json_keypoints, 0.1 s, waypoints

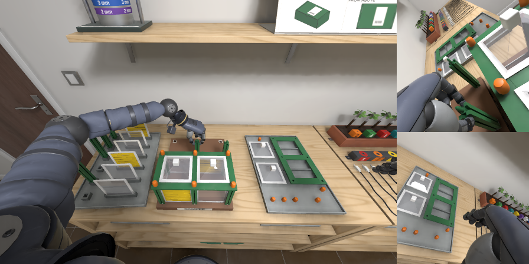R 421 -370 350, 0 0 -100, 100 0 0, 96, tips 15 -12 123, 21 106 124, 4 106 125, -13 107 122, -28 104 102. L 569 174 171, 1 -4 -100, -33 94 -4, 8, tips 16 -29 124, 16 -60 125, 7 -45 62, -10 -44 55, -22 -42 51. Base. Head 18 44. Camera 128 25 693, 68 22 -70, 31 -95 0
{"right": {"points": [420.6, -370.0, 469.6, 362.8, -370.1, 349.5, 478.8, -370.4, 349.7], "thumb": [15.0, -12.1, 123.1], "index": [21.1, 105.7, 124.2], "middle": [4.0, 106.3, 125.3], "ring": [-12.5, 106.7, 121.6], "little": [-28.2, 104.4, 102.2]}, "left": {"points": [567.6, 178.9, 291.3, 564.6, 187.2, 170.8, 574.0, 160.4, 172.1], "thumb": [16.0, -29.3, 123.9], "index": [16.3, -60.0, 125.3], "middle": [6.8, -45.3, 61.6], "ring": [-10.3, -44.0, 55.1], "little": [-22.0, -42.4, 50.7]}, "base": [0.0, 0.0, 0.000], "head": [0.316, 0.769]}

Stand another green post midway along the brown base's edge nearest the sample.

{"right": {"points": [419.8, -368.7, 469.6, 363.1, -370.0, 349.0, 479.1, -368.9, 350.2], "thumb": [14.9, -12.0, 123.1], "ring": [-12.6, 106.7, 121.6], "little": [-28.2, 104.3, 102.2]}, "left": {"points": [567.5, 178.9, 287.3, 564.8, 186.5, 166.9, 573.7, 161.1, 168.1], "thumb": [15.5, -28.7, 123.9], "index": [16.3, -60.6, 125.3], "middle": [6.7, -45.4, 61.5], "ring": [-10.6, -43.3, 55.5], "little": [-21.5, -42.4, 51.0]}, "base": [0.0, 0.0, -0.001], "head": [0.314, 0.769]}
